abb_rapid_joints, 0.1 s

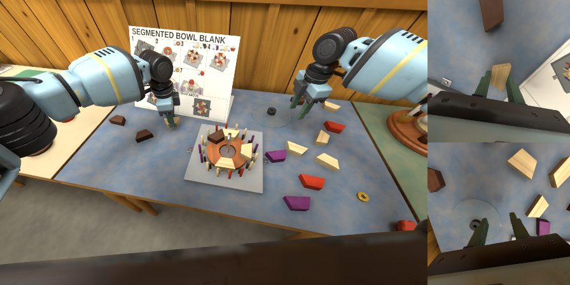R joints 119 45 -86 77 88 -92 -62, 606 -332 91, 0 0 -100, -100 -7 0, 47. L joints 120 16 -98 60 93 -82 -41, 644 126 38, 1 0 -100, 100 9 1, 33. Torso joints 353. Base. Head -4 53. Camera 207 -5 456, 60 -4 -80, -7 -100 0
T_ROB_R: MoveAbsJ [119.0,45.4,-86.2,77.3,88.1,-92.0,-62.2], vmax, fine, tool0;
T_ROB_R: g_MoveTo 47.0;
T_ROB_L: MoveAbsJ [120.0,15.8,-98.0,59.7,93.0,-82.4,-41.0], vmax, fine, tool0;
T_ROB_L: g_MoveTo 33.0;
Set_torso [353.3];
Set_base [0.0,0.0,0.0];
Set_head [-4.0,52.7];

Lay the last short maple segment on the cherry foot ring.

T_ROB_L: MoveAbsJ [122.2,16.3,-97.0,65.9,93.5,-84.6,-25.5], vmax, fine, tool0;
T_ROB_L: g_MoveTo 23.1;
Set_head [-3.9,52.6];
